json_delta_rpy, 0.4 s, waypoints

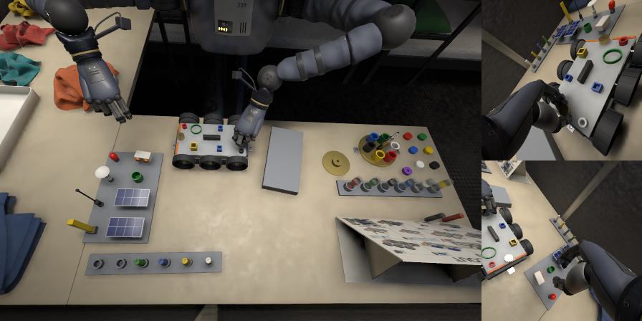R 481 -290 243, -1 0 -100, 91 42 0, 25, tips 15 27 124, 24 67 125, 6 67 125, -10 40 66, -21 39 59. L 448 43 77, 0 0 -100, -85 53 0, 18, tips 19 -30 124, 24 -64 125, 5 -62 125, -10 -41 57, -22 -41 51. Base. Camera 883 -7 744, -46 6 -89, 1 100 6

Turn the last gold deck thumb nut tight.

{"right": {"position": {"x": 0.2, "y": -1.2, "z": 0.0}, "thumb": {"thumb_x": 0.1, "thumb_y": 0.3, "thumb_z": 0.0}, "index": {"index_x": 0.0, "index_y": -0.4, "index_z": 0.0}, "middle": {"middle_x": 0.0, "middle_y": 0.1, "middle_z": 0.0}, "ring": {"ring_x": -0.1, "ring_y": 0.0, "ring_z": 0.1}, "little": {"little_x": 0.5, "little_y": 0.3, "little_z": 0.1}}, "left": {"position": {"x": -0.5, "y": -1.2, "z": 0.3}, "rotation": {"roll": -0.3, "pitch": -0.4, "yaw": -28.2}, "grip": 0.03, "thumb": {"thumb_x": -7.0, "thumb_y": -9.2, "thumb_z": -3.1}, "index": {"index_x": -0.7, "index_y": 5.5, "index_z": -1.4}, "middle": {"middle_x": 0.4, "middle_y": 3.1, "middle_z": -1.1}, "ring": {"ring_x": -0.9, "ring_y": -1.6, "ring_z": -1.6}, "little": {"little_x": 0.4, "little_y": 0.2, "little_z": 0.0}}, "base": {"forward": -0.1, "left": 0.0, "turn_left": 0.0}}
